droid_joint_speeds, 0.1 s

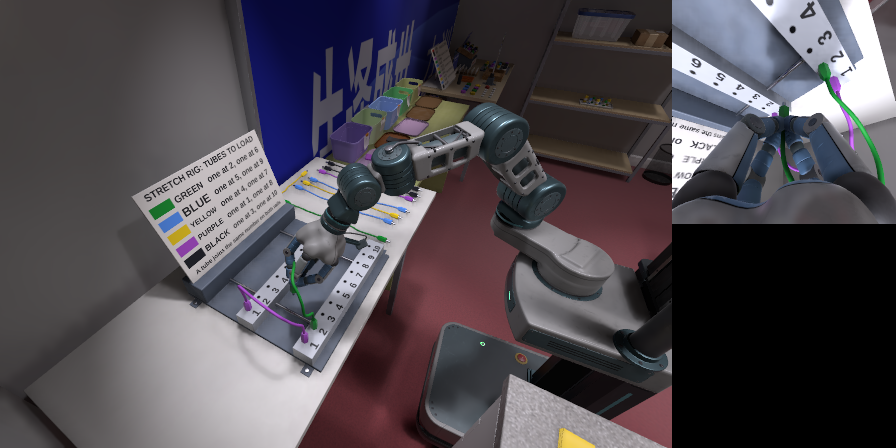R joints 28 -72 39 72 2 38 -43, 649 336 959, 39 34 -86, 0 93 37, 1, tips 0 -9 159, 10 0 159, 0 11 160, -15 0 159. Torso joints 559. Base. Camera 384 711 1515, 31 -69 -66, -91 -42 1

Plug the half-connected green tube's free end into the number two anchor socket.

[-0.67, 1.07, 0.63, -0.94, -0.28, 0.31, -0.16, 1.00, 0.000, 0.011, 0.000, -0.011, 0.000, -0.011, 0.000, -0.020, -0.010, 0.011, 0.000, -0.001, 0.000, 0.000, 0.000, 0.00]
